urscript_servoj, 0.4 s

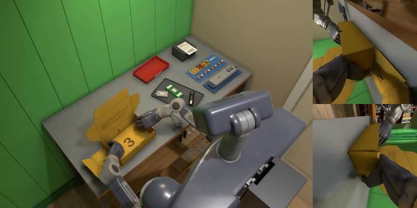R joints 32 19 -40 93 55 -65 -104, 539 -73 25, 70 13 -70, -12 99 7, 7, tips 12 37 122, 20 57 124, 4 60 124, -13 60 122, -27 62 110. L joints 67 8 -66 104 44 -60 -113, 520 147 24, 82 9 -57, -5 99 9, 0, tips 16 -40 124, 20 -53 126, 5 -52 124, -12 -51 121, -27 -49 109. Torso joints 552. Base. Camera -107 391 1147, 48 -42 -77, -67 -74 -1
servoj([0.5585, 0.3394, -0.6957, 1.6196, 0.9551, -1.1420, -1.8127]) # right
rq_move(236) # right
set_thumb([0.012, 0.037, 0.122]) # right
set_index([0.020, 0.057, 0.124]) # right
set_middle([0.004, 0.060, 0.124]) # right
set_ring([-0.013, 0.060, 0.122]) # right
set_little([-0.027, 0.062, 0.110]) # right
servoj([1.1753, 0.1408, -1.1584, 1.8234, 0.7701, -1.0391, -1.9713]) # left
rq_move(255) # left
set_thumb([0.016, -0.040, 0.124]) # left
set_index([0.020, -0.053, 0.126]) # left
set_middle([0.005, -0.052, 0.124]) # left
set_ring([-0.012, -0.051, 0.121]) # left
set_little([-0.027, -0.049, 0.109]) # left
set_torso([0.552])
set_base([0.000, 0.000, 0.0000])

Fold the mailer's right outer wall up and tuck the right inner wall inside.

servoj([0.5659, 0.3120, -0.6973, 1.5788, 0.9893, -1.1069, -1.9141]) # right
rq_move(254) # right
set_thumb([0.017, 0.049, 0.118]) # right
set_index([0.020, 0.054, 0.123]) # right
servoj([1.2109, 0.1028, -1.1572, 1.7974, 0.8194, -1.0198, -2.0978]) # left
set_thumb([0.018, -0.061, 0.115]) # left
set_index([0.020, -0.040, 0.120]) # left
set_middle([0.004, -0.049, 0.123]) # left
set_torso([0.549])
